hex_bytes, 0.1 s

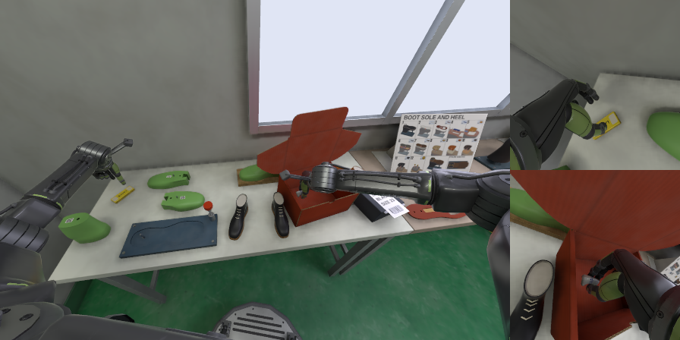R 188 526 406, 0 100 0, 20 0 98, 7, tips 15 32 125, 24 54 126, 6 54 125, -10 40 65, -22 39 59. L -578 534 486, 1 100 0, 84 0 -55, 50, tips 15 -15 124, 23 -79 125, 6 -79 125, -10 -40 66, -22 -39 60. Base. Camera 609, 0 70 71, 100 0 0

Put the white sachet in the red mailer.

7FA7FC8AB800800800F838008008008008008008008008008008008008008008008008008008008008007AC800800800800800800800800800800800800800800800800800800
